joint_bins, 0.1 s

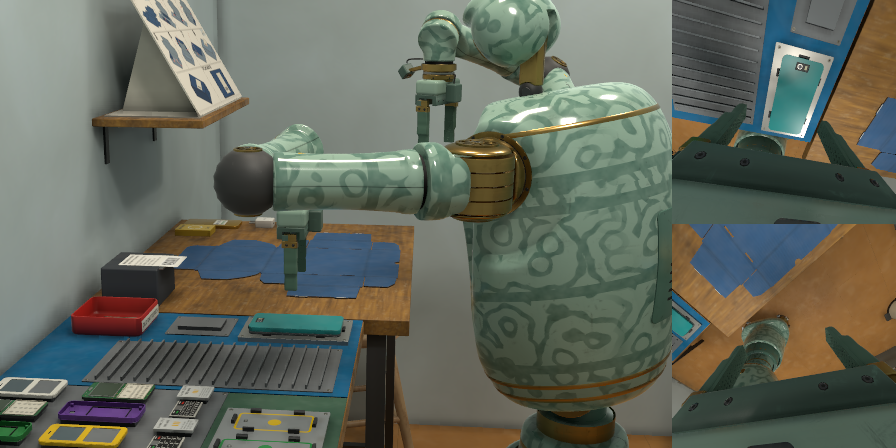R joints 132 61 -88 120 -113 135 -167, 393 -267 293, 0 0 -100, 0 -100 0, 110. L joints 103 44 -91 119 125 -108 135, 444 168 111, 1 -1 -100, 44 -90 1, 100. Torso joints 242. Base. Camera -394 1418 548, 51 -83 -23, -85 -52 1

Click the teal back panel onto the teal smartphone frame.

128 128 128 128 128 128 128 255 128 128 128 128 128 128 128 231 128 128 128 128
